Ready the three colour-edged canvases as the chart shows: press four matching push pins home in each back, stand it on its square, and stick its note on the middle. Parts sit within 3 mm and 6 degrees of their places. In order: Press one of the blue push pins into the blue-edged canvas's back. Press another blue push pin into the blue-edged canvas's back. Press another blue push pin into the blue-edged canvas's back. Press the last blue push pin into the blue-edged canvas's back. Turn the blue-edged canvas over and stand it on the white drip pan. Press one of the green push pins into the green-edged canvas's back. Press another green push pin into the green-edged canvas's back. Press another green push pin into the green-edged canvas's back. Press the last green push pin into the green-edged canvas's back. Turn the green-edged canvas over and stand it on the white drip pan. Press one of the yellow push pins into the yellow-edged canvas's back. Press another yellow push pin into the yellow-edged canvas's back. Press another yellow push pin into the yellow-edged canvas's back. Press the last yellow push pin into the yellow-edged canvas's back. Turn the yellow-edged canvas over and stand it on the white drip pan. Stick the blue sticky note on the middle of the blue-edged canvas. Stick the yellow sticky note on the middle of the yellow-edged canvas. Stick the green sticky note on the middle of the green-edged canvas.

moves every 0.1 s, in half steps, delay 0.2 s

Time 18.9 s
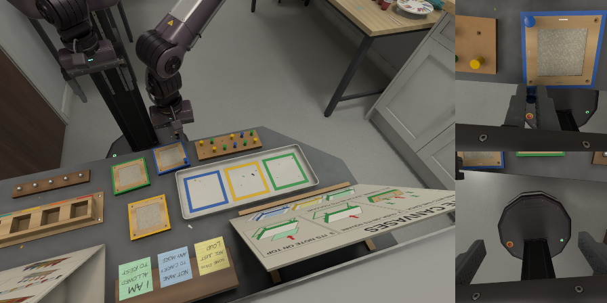C556 R417610369500600500410500457110e371484349 L460646359500600500404500473010e504538404

L497500501
L497514501
L497530503
L497528503
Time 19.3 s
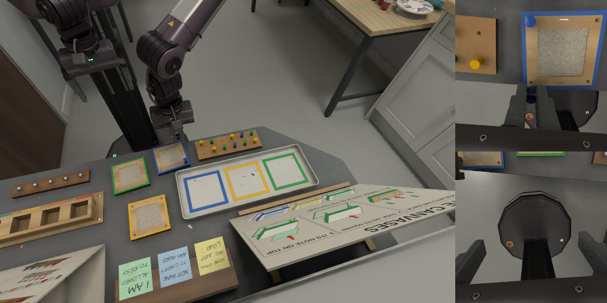C556 R417610369500600500410500457110e371484349 L460646359500600500404500473010e504538404

L497520501
L499518502
L499520502
hold
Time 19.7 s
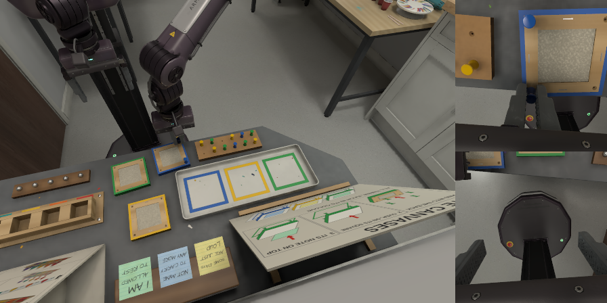C556 R417610369500600500410500457110e371484349 L460651359500600500404500473010e503541403

hold
L499504502
L499498502
hold
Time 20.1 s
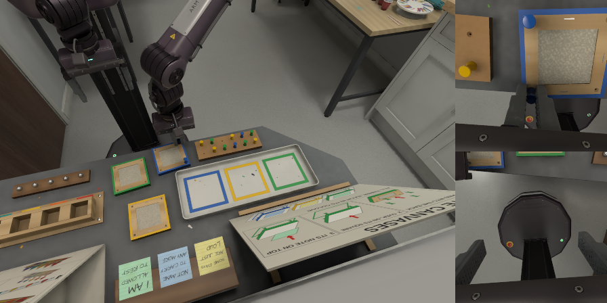C556 R417610369500600500410500457110e371484349 L460652359500600500404500473010e503541403

hold
hold
L497498501498500499513
hold
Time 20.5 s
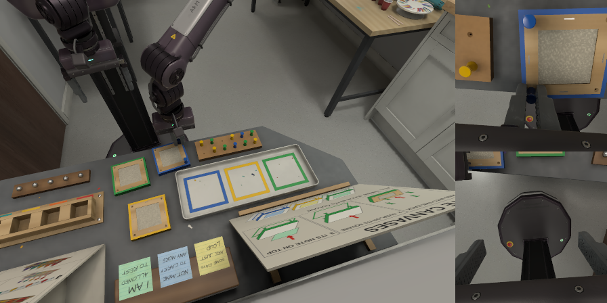C556 R418610369500600500410500457110e371484349 L460652359500600500404500473010e503541403

hold
hold
hold
hold
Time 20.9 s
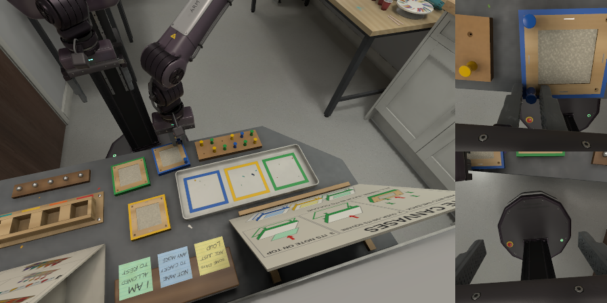C556 R418610369500600500410500457110e371484349 L460652359500600500404500473023e503541404

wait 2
L499484502
L499460502
L511446501
L536444499e515462520
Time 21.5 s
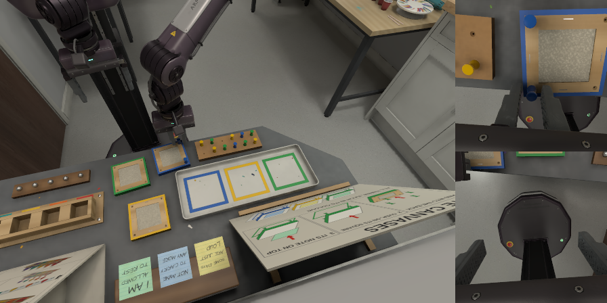C556 R418610369500600500410500457110e371484349 L460649359500600499404500473023e504541404

L564460499
L587484498
L600502497
L603510496
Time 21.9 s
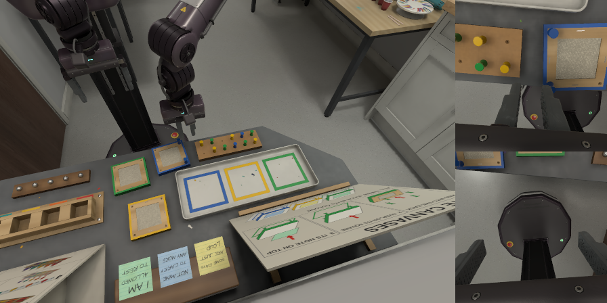C556 R417610369500600500410500457110e370484349 L471640359500600499404500473023e508533409

L598512496
L594514497
L580514499
L557510500
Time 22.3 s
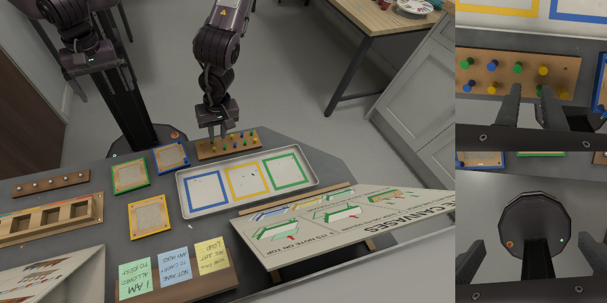C556 R418610369500600500410500457110e370484349 L494642357499600500404499473023e511533417

L533504500
hold
L500498500
hold
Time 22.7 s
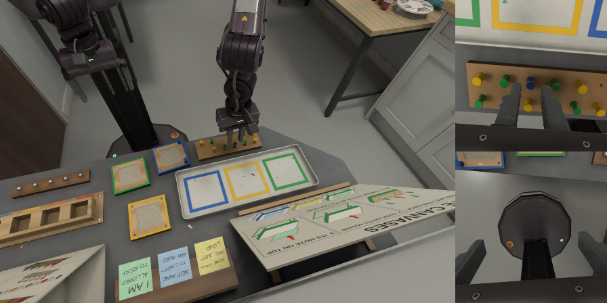C556 R418610369500600500410500457110e370484349 L505645357499600500404499473023e512534419

hold
L497514501e495504487
L497532501e492512479
L497534501501500498500
